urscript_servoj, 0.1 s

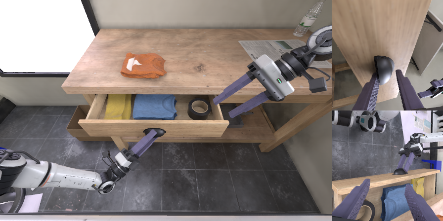R joints 91 65 -94 100 -54 70 -145, 437 -195 235, -8 63 -77, 16 77 62, 74. L joints 44 33 -123 78 -99 -74 65, 434 52 48, 69 -70 20, -16 12 98, 36. Torso joints 348. Base. Head 0 52. Camera 145 0 589, 62 0 -79, 0 -100 0
servoj([1.5811, 1.1297, -1.6374, 1.7411, -0.9369, 1.2219, -2.5345]) # right
rq_move(107) # right
servoj([0.7726, 0.5691, -2.1458, 1.3653, -1.7294, -1.2875, 1.1390]) # left
rq_move(183) # left
set_torso([0.348])
set_base([0.000, 0.000, 0.0000])
set_head([0.0015, 0.9065])

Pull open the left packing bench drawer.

servoj([1.5820, 1.1294, -1.6375, 1.7426, -0.9379, 1.2216, -2.5324]) # right
servoj([0.7420, 0.5846, -2.1597, 1.3967, -1.7528, -1.3250, 1.1343]) # left
rq_move(201) # left
set_base([0.000, 0.000, 0.0002])
set_head([0.0025, 0.9065])
